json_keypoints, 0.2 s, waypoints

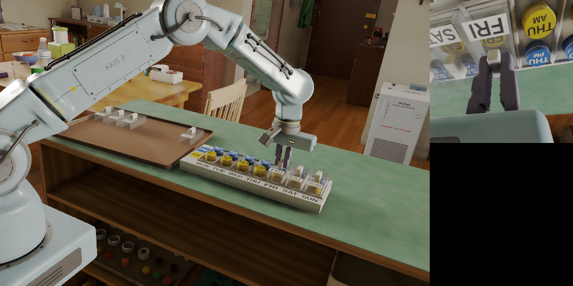R 593 -347 74, 0 0 -100, 1 100 0, 11. Base. Camera -247 -546 469, 83 39 -39, 45 -89 8
{"arm": {"points": [592.6, -347.2, 193.6, 592.7, -362.4, 73.6, 593.1, -331.6, 73.6]}, "base": [0.0, 0.0, 0.000]}

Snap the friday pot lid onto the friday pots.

{"arm": {"points": [592.4, -347.0, 178.6, 592.8, -360.1, 58.6, 593.1, -333.9, 58.6]}}
